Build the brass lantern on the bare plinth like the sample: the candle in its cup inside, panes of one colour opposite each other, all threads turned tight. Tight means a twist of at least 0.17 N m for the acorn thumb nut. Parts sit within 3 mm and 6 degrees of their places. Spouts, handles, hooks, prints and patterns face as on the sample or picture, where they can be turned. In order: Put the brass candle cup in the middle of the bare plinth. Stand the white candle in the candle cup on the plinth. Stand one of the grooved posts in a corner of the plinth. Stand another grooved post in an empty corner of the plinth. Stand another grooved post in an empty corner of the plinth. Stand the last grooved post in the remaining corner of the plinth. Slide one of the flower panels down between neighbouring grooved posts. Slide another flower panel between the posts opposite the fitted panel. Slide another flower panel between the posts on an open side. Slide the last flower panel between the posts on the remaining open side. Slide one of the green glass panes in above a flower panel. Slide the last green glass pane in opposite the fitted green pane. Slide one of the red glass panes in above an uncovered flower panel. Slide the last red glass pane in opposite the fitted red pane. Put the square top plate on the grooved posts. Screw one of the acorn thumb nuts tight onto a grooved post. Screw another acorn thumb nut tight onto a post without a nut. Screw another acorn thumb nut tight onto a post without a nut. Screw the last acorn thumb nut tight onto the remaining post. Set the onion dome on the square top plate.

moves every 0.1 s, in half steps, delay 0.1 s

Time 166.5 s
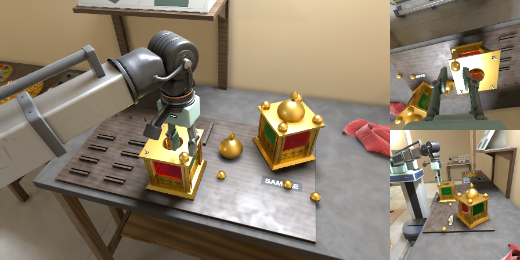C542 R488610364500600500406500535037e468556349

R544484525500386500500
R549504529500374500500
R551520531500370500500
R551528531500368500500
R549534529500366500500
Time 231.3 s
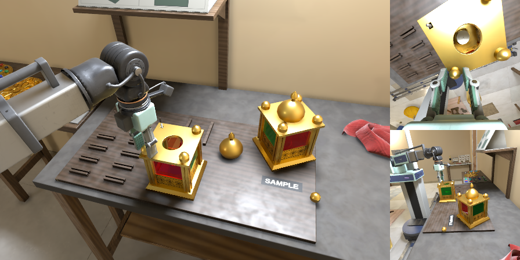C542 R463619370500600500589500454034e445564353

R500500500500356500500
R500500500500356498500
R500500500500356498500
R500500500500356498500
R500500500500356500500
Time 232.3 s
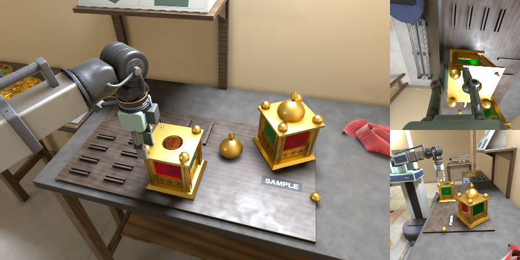C542 R463619370500600500496500600034e445564353

R500500500500448500500
R500500500500538500500
R500500500500606500500
R500500498500636500500
R500500498500642500500
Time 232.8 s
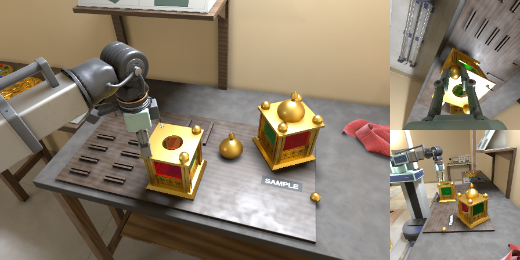C542 R463619370500600500484500599024e445564353

R500500498500644500500
R500500498500644500500
R500500498500644500500
R500500498500644500500
R500500498500644500500
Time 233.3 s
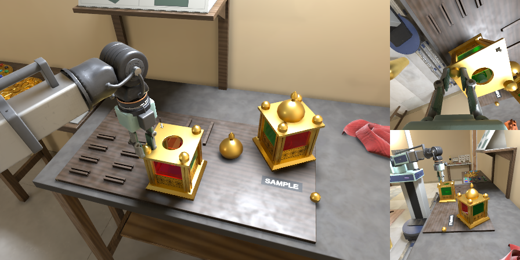C542 R463619371500600500583500556024e445564353

R500500498500644500500
R500500498500644500500
R500500498500644500500
R500500498500644500500
R500500498500644500500
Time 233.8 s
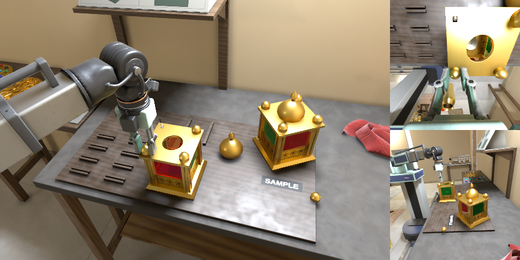C542 R463619371500600500590500456024e445564353

R500500498500644500500
R500500498500642500500
R500500498500642500500
R500500498500644500500
R500500498502644500500
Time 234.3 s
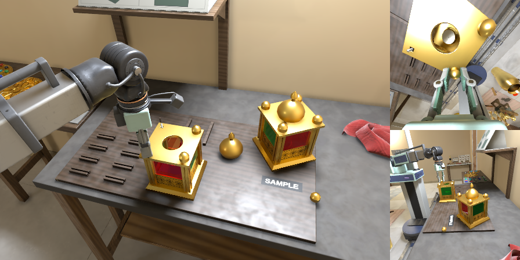C542 R463619371500600500507500400024e445564353

R500500498502644500500
R500498498502644500500
R500498498500644500500
R500498500500644500500
R500498500500644500500
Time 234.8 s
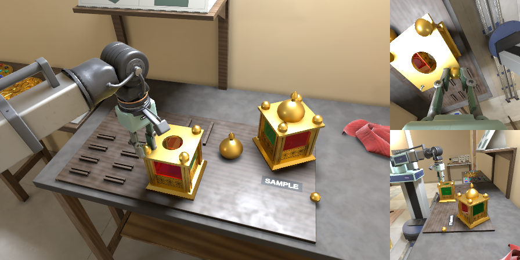C542 R463619370500600500417500444024e445564353

R500498500500644500500
R500498500500644500500
R500498500500636500500
R500498500500598500500
hold
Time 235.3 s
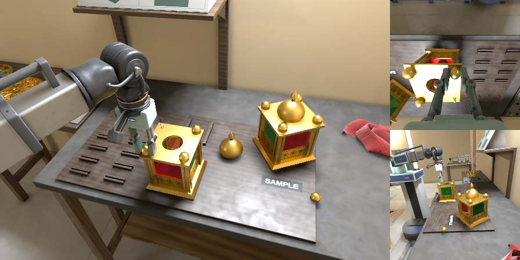C542 R463619370500600500409500542024e445564353

hold
hold
hold
R500498500500454500510
R500498500500408500500
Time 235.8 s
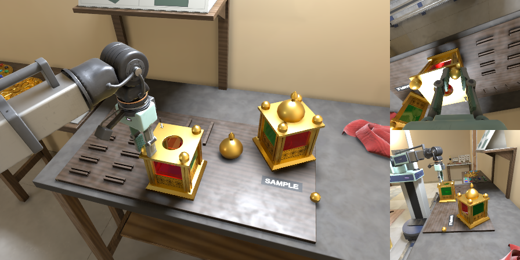C542 R463619370500600500415500553024e445564353

R500498498500370500500
R500500500500360500500
R500500500500358500500
R500502500500356500500
R500502500500356500500
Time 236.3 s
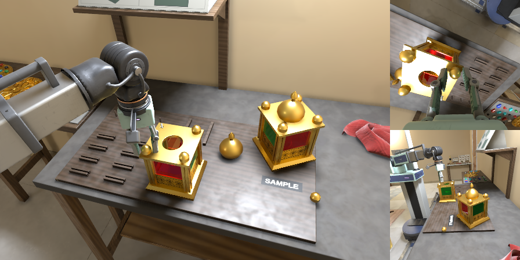C542 R463619370500600500403500475034e445564353

R500500500500356500500
R500500500500356500500
R500500500500356500500
R500500500500356500500
R500500500500358500500
